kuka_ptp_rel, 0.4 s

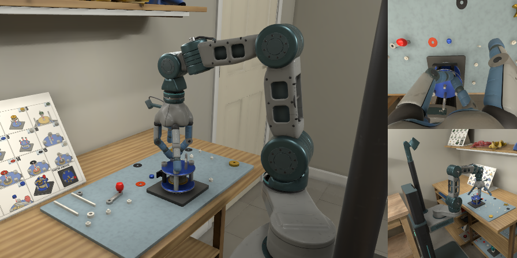R joints 55 -64 3 109 0 69 145, 481 -84 111, 1 0 -100, -71 -70 -1, 0, tips 0 -9 156, 107 0 151, 0 8 157, -115 0 146. Torso joints 521. Base. Camera -105 641 507, 55 -77 -32, -81 -58 2

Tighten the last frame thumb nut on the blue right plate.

PTP_REL {A1 0.00, A2 -0.03, A3 0.03, A4 0.03, A5 0.02, A6 -0.05, A7 0.02}
GRIP(15.8)
SET_thumb({thumb_x 0.0, thumb_y -5.8, thumb_z 2.3})
SET_index({index_x 7.9, index_y 0.0, index_z -6.7})
SET_middle({middle_x 0.0, middle_y 11.4, middle_z 3.8})
SET_ring({ring_x -4.6, ring_y 0.0, ring_z -5.1})
